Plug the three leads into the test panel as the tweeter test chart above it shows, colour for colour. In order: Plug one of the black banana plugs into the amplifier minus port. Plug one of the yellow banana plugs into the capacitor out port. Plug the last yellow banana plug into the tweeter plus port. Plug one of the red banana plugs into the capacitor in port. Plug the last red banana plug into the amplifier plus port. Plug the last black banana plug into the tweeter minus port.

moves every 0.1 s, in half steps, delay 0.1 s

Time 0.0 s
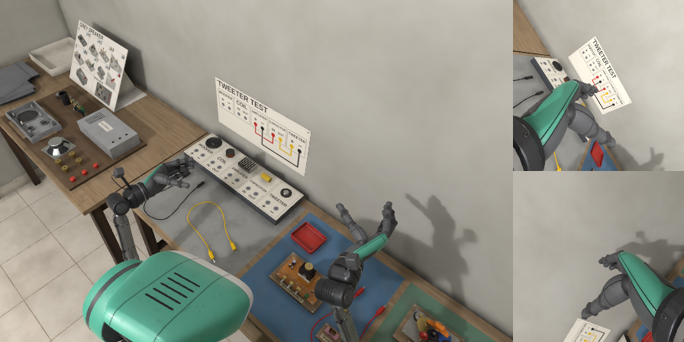C548 R566680384496487599600505504096t515488623i521606624m504606625r487607622l472604602e564761302 L450716446600495503502488401096t515512623i521394624m504394625r487393622l472396602e411792381

hold
R499492498e489504513 L499492498e494494497
R495476496502500499500e465504533 L498478496e483480493
R494458494e446494543 L495460496502500499500e476460486
R494444494e436478546 L495446496e474446487
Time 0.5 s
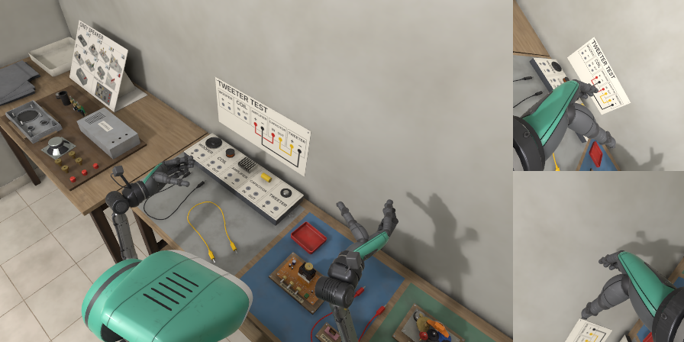C548 R566677384496486599600504505096t515488623i521606624m504606625r487607622l472604602e562761305 L450713446600495503502488401096t515512623i521394624m504394625r487393622l472396602e409790381

R496438497e436466546 L496438497e475440491
R500448500e444464531 L500448500e480444488
R501456502e449466519 L501456502e484448484
R503458501e450464516 L503458501e487450484
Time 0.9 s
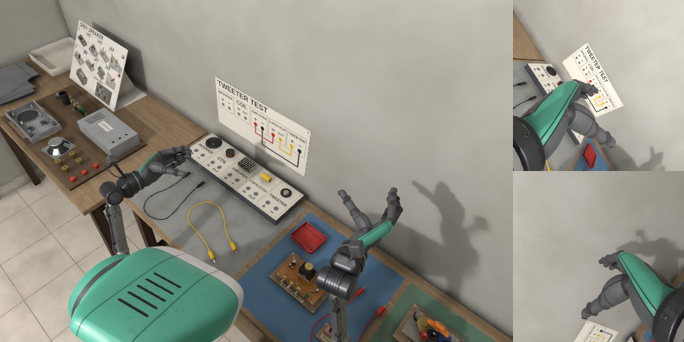C548 R565665383496486599600504504096t515488623i521606624m504606625r487607622l472604602e550755314 L449702445600495502502488401096t515512623i521394624m504394625r487393622l472396602e404779380

R501458502e450464516 L502458499e485450485
R502462504e446464518 L501460502e485450485
R502468504e440468519 L501468502e485452481
R503482505498500501500e436476516 L502480504498500501500e486462478
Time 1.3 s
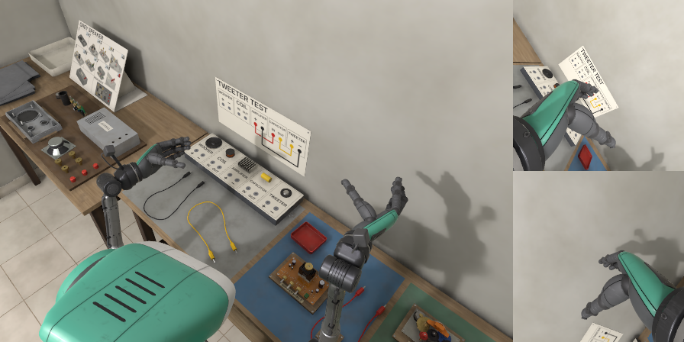C548 R566657383496486599600504504096t515488623i521606624m504606625r487607622l472604602e539748317 L450693445600495502502488401096t515512623i521394624m504394625r487393622l472396602e401768377

R502496504e451490515 L502496504e490480485
Re474500512
R503502501
hold
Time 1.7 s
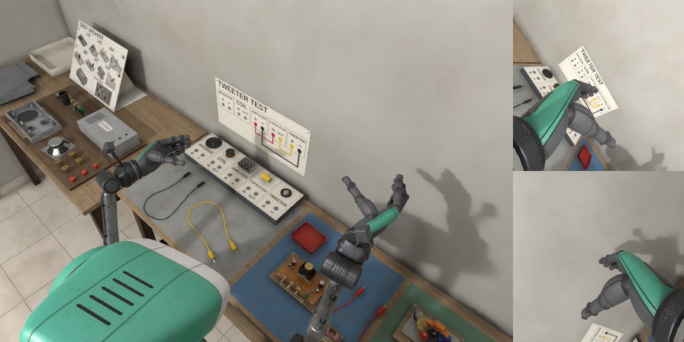C548 R566656384496487599600504505096t515488623i521606624m504606625r487607622l472604602e529745320 L450692446600495502502487401096t515512623i521394624m504394625r487393622l472396602e399763373

hold
B500501500
B500507499
B500515497
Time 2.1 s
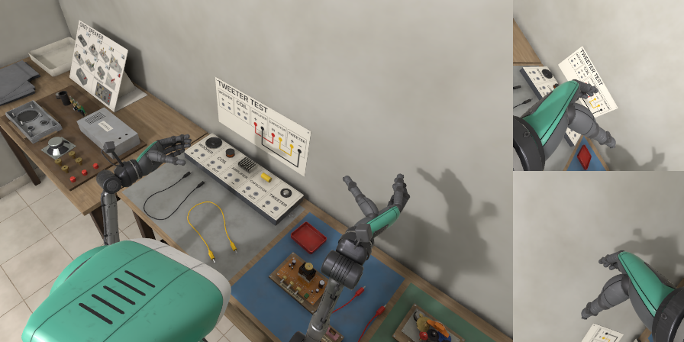C548 R566656384496487599600505504096t515488623i521606624m504606625r487607622l472604602e530745321 L450692446600495502502488401096t515512623i521394624m504394625r487393622l472396602e399764374

B500525495
B500534494
B500542493
B500548491
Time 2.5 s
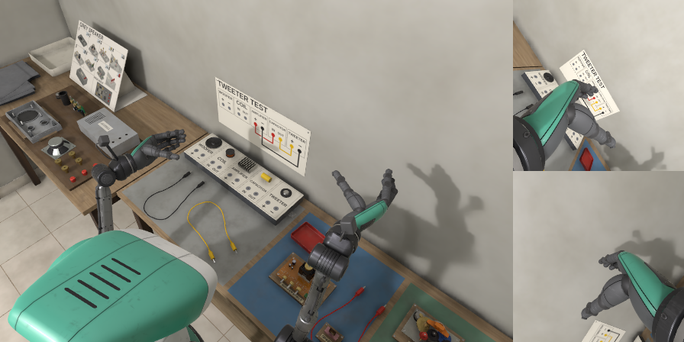C548 R559656389497487599600505503096t515488623i521606624m504606625r487607622l472604602e523745325 L444692453600495501500488401096t515512623i521394624m504394625r487393622l472396602e393764380

B501553490
B501557490
B501559490
B500560489
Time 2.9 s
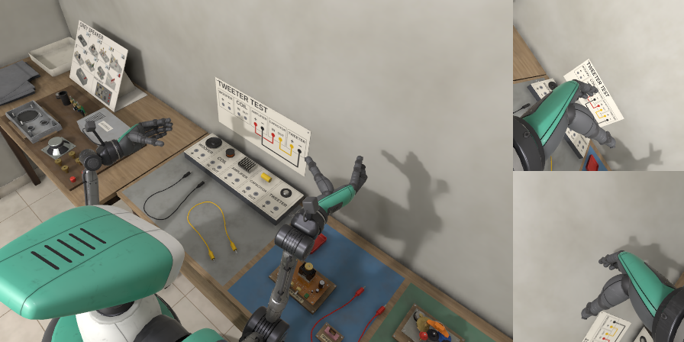C548 R545656400500487599600504500096t515488623i521606624m504606625r487607622l472604602e508745337 L431692467600495498498488401096t515512623i521394624m504394625r487393622l472396602e379764395

B500559489
B500557489
B501553491
B501547492
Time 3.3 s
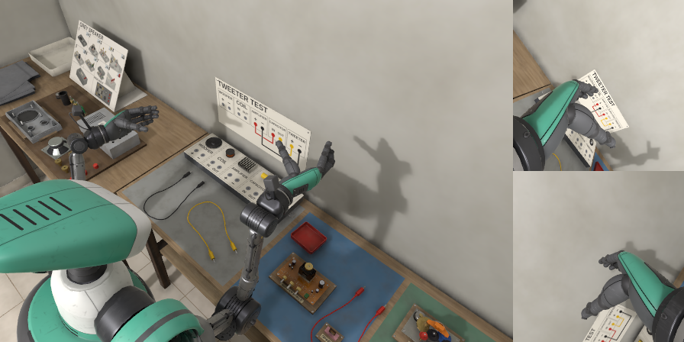C548 R529656413503487599600504497096t515488623i521606624m504606625r487607622l472604602e490745350 L417692483600495495495488401096t515512623i521394624m504394625r487393622l472396602e364764412

B501540493
B500532494
B500524495
B500515497
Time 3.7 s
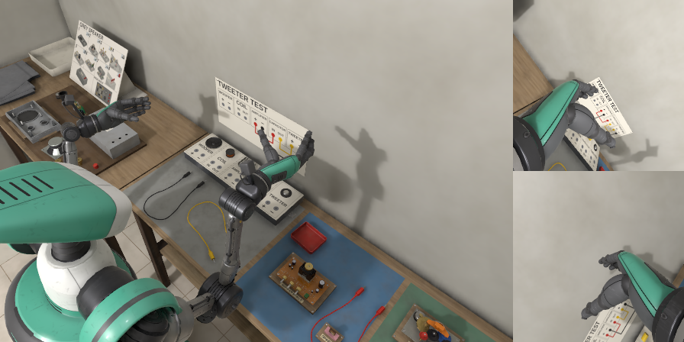C548 R519656422505487599600504495096t515488623i521606624m504606625r487607622l472604602e478745361 L409692494600495493493487401096t515512623i521394624m504394625r487393622l472396602e353764425

hold
hold
hold
hold
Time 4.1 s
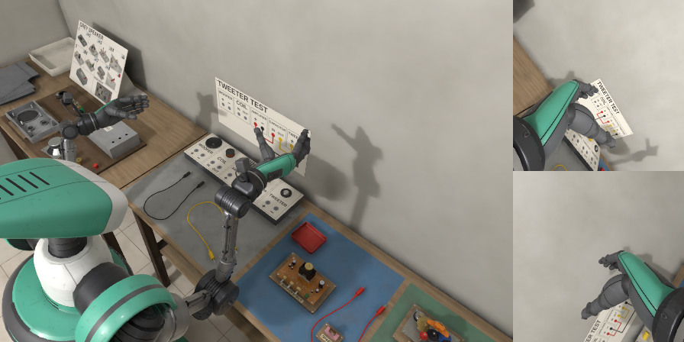C548 R518656423506487599600504495096t515488623i521606624m504606625r487607622l472604602e476745363 L408692495600495493492488401096t515512623i521394624m504394625r487393622l472396602e351764428

hold
hold
hold
hold
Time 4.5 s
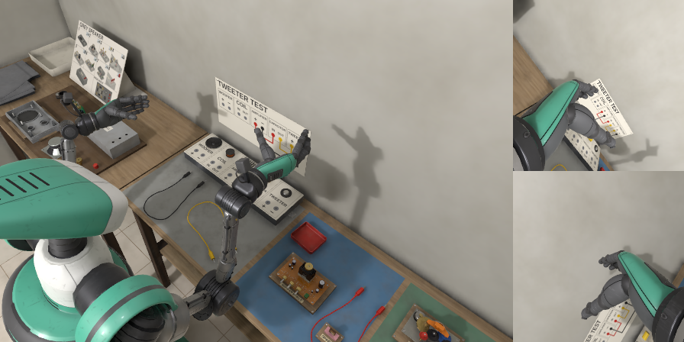C548 R518656423505487599600504495096t515488623i521606624m504606625r487607622l472604602e476745363 L408692495600495493492488401096t515512623i521394624m504394625r487393622l472396602e351764428

hold
Lm500503500
Li498500500m500520498r500513502l500503502
Li496500500m500547483r501546492l502524507
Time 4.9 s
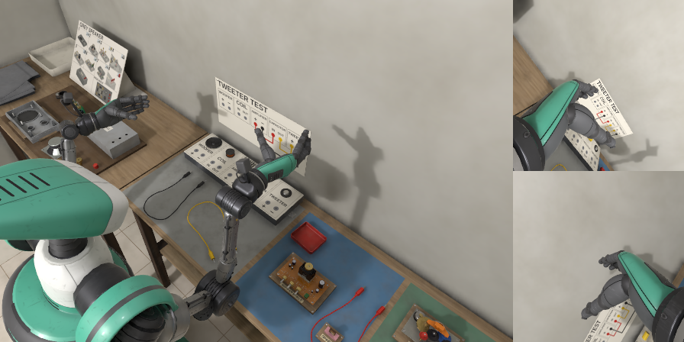C548 R518656423506487599600504495096t515488623i521606624m504606625r487607622l472604602e476745363 L408692495600495493492488401096t515512623i521394624m504396625r487393622l472396602e351764428

Li495500500m502556459r502562468l506556494
Lm502541454r502551450l507562465
Li498500500m502517466r501522456l504540454
Lr501505477l502511463
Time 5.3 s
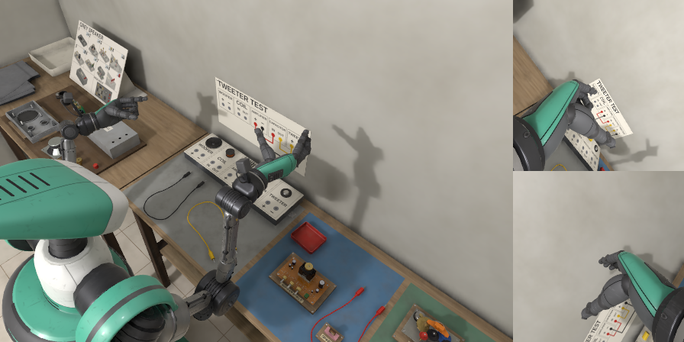C548 R518656423506487599600504495096t515488623i521606624m504606625r487607622l472604602e476745363 L408692495600495493492488401073t515512623i516395624m505453589r489456593l477450598e351764428

Ll501500487
Lt500499500i499501500r501500495l501499494
R516488484501504497500e526492485 L502500499499496506500t500494501i499507501m500500499
R538472463501512497500e560480464 L503500498496492512500t500488501i500511501
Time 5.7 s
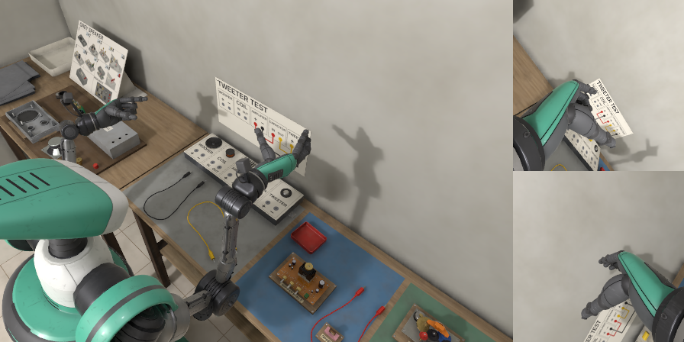C548 R518656423506487599600504495096t515488623i521606624m504606625r487607622l472604602e476745363 L408692495600495493493487401070t515511623i515396624m506457575r490460568l479462561e351764428

R556466443501516497500e583472437 L509506496493488522500t500486500i500514499
R565476435501516497500e578476426 L517514493492486527500t500487496i500513492
R564490438500516500500e551486440 L526526492491484533500t500488489i500514485
R559502444501520504500e524496464 L533536492491482533500t500488484i501512485
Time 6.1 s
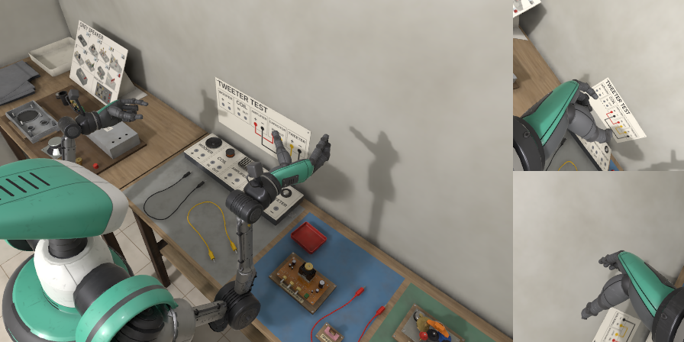C548 R530650411516487598599502484096t515488623i521606624m504606625r487607622l472604602e489741352 L411695495599511502504482402045t515495622i515414621m506457574r490460567l479461559e347761431

R538502463501518504500 L539544493491482533500t500491486i501510490
R515502483 L545554492491482533500t501489492i502510496
R502500496 L552562492491482533500t501491498i501503500
L558568490491482533500t501490497i501507497m500500498r500500498l500499499
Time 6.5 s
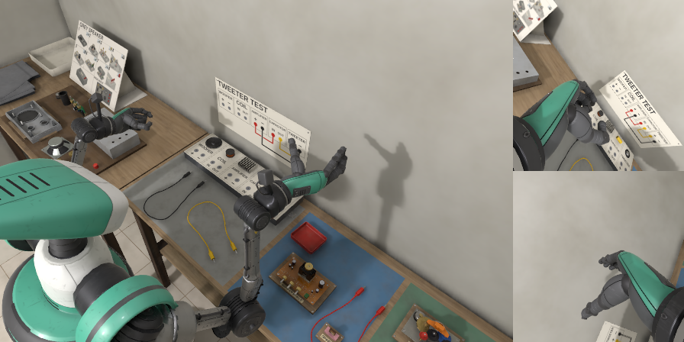C548 R537651405525487596597504475096t515488623i521606624m504606625r487607622l472604602e493740348 L417703494595531512519479404027t516483607i516426608m506457574r490460567l479461559e343757436

L561574491491484533500t500499499i500503500m501500500r500500499l500499500e504476535
L563578489491484533500t500500499m500500501e516476538
L563584489491484533500t500501501m500500501l500500501
L563586489491482533500t500497500i500504499
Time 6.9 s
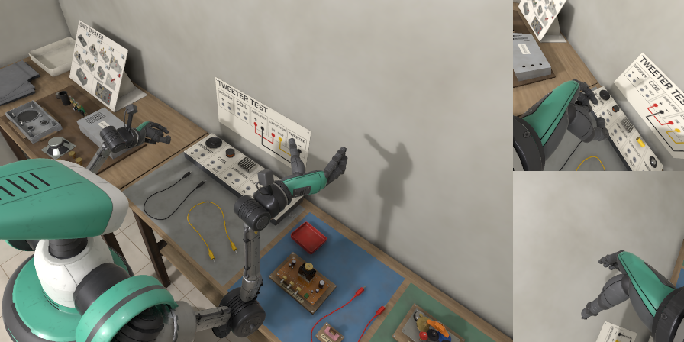C548 R537651405525487596597504475096t515488623i521606624m504606625r487607622l472604602e493740348 L431721493581554521537479410018t517477606i517431608m506457574r490460566l479460559e344753443

L563586489491484530500t501487496i502513494m500500497r500500498l500500498
L560588489491484530500t500498500i500499500m500499500r500500501l500501500
L558588490491484533500m500500501e568500508
L557588491491484533500l500500501e573498504
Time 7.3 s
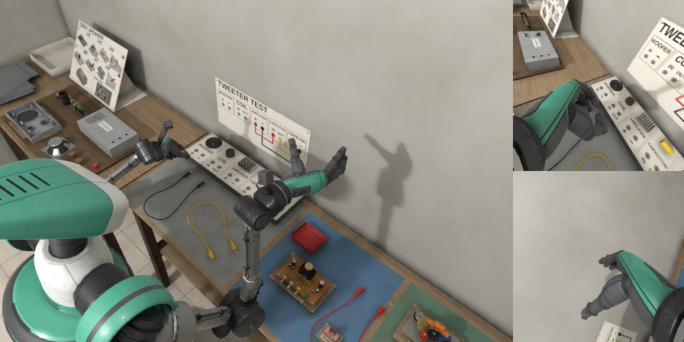C548 R537651405525487596597504475096t515488623i521606624m504606625r487607622l472604602e493740348 L441738492567569525551482416006t517469604i518439605m506456572r490460565l479461558e355752447

L550588493491482533500t500503501e572498500
L545588492489482531500
L537584494492482532500
L531580496492484532500
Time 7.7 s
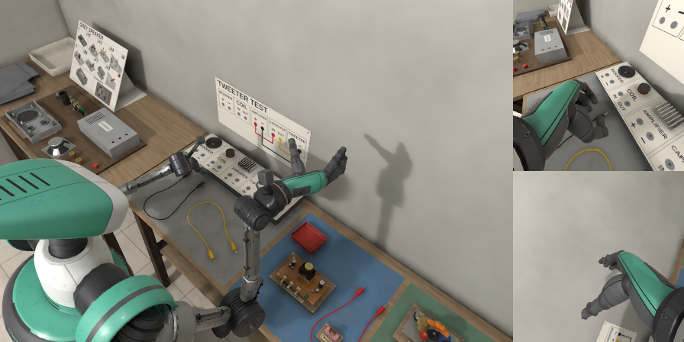C548 R537651405525487596597504475096t515488623i521606624m504606625r487607622l472604602e493740348 L451759490544586527566490425015t517474606i517431608m506457574r490460566l478461559e370752447

L522568497492486527500e561502476
L513552498493488522500e557512462
L506532498496492515500e539514464
hold
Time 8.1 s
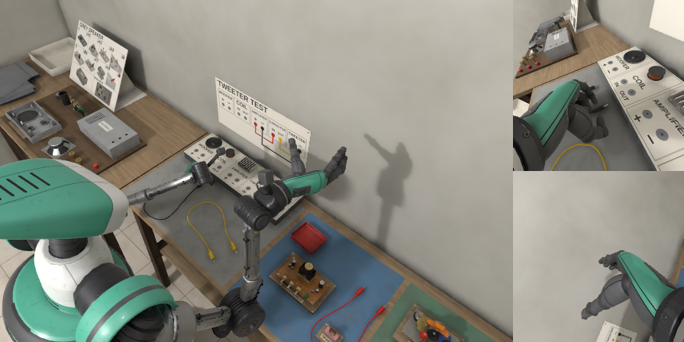C548 R537651405525487596597504475096t515488623i521606624m504606625r487607622l472604602e493740348 L455772490525593526574499432016t517475606i517431608m506457574r490460566l478461559e382752442

hold
hold
L484516506500496500500
L472534512500494500500
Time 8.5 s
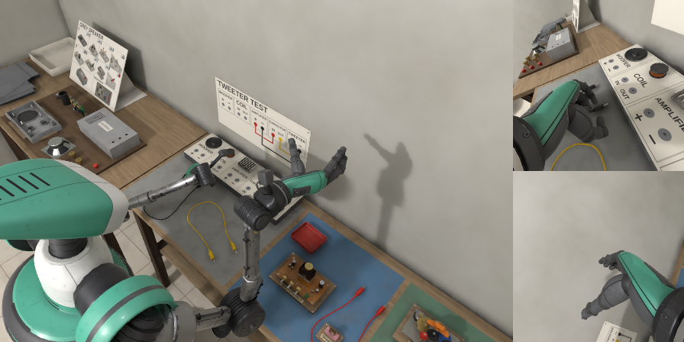C548 R537651405525487596597504475096t515488623i521606624m504606625r487607622l472604602e493740348 L455773490523594526574500433016t517475606i517431608m506457574r490460566l478461559e385753440

L464544514499492498500
L468540514499494498500
L478536510500494500500
L487532506
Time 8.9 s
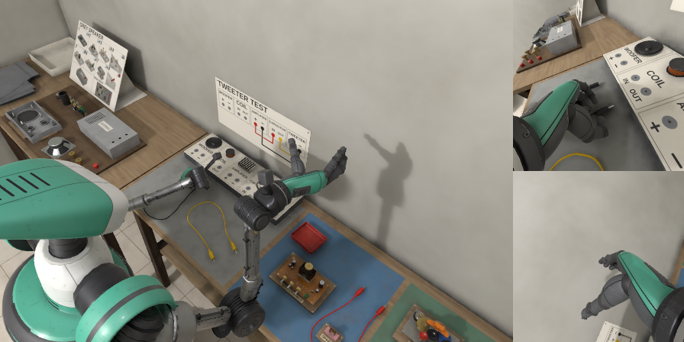C548 R537651405525487596597504475096t515488623i521606624m504606625r487607622l472604602e493740348 L448781493522594526577500437016t517475606i517431608m506457574r490460566l478461559e380756438

L494528502
L497524499
hold
L500504500
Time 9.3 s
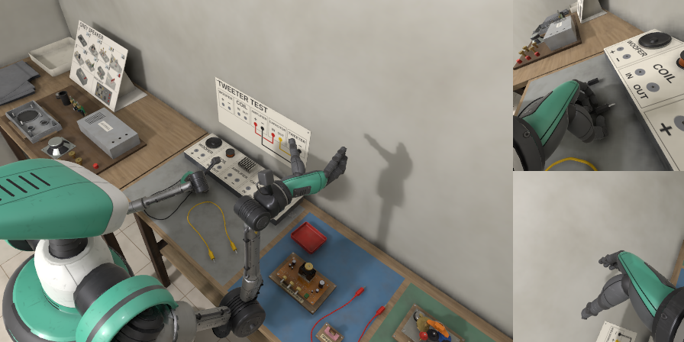C548 R537651405525487596597504475096t515488623i521606624m504606625r487607622l472604602e493740348 L447786493521594527578500438016t517475606i517431608m506457574r490460566l478461559e378757437

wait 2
L500504500t500495500i500505500
L500506500
hold
Li501505500
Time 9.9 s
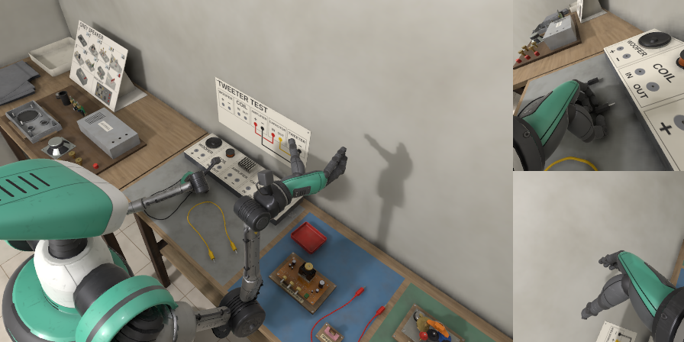C548 R537651405525487596597504475096t515488623i521606624m504606625r487607622l472604602e493740348 L447787493522594527578500437012t517472606i517434608m506457574r490460566l478461559e378758437

hold
Li501505500
Lt500497501i500505500
Li500505500
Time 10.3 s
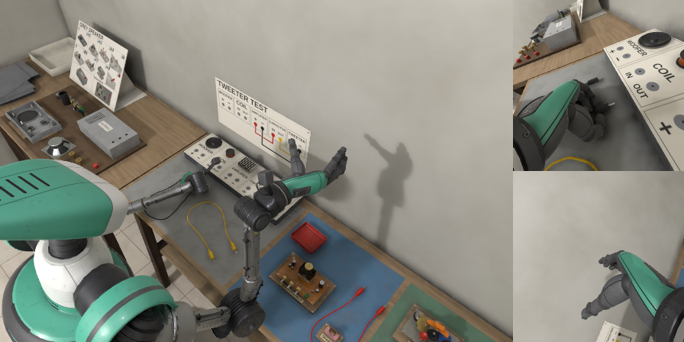C548 R537651405525487596597504475096t515488623i521606624m504606625r487607622l472604602e493740348 L447787493522594527578500438008t518471606i518438608m506457574r490460566l478461559e378758437

Lt500496500i500505500
L498504501t500496500i501505500
L498498501t499499500i500501500
L498490501t500497499i501503498m500500498r500500498l501500499
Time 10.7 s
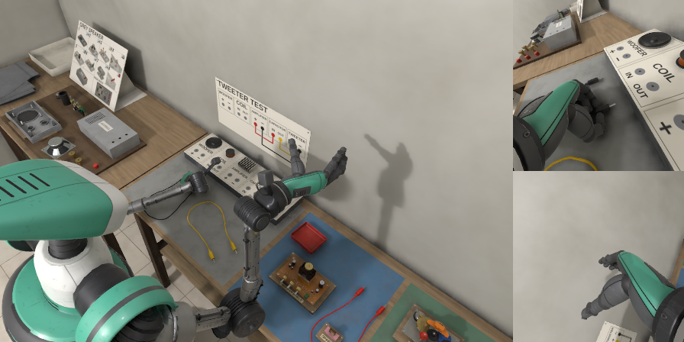C548 R537651405525487596597504475096t515488623i521606624m504606625r487607622l472604602e493740348 L447787493522594527578500438003t518468606i518443608m506457574r490460566l478461559e378758437

L499480503t500494497i501505496m500500497r500500497l501500497
L501474502500502500500t501496498i501504497m500500497
L502474499502508503500t500499499i500502499m500500497r500500497
L502476499506518508500m500500497r500500497l500500498
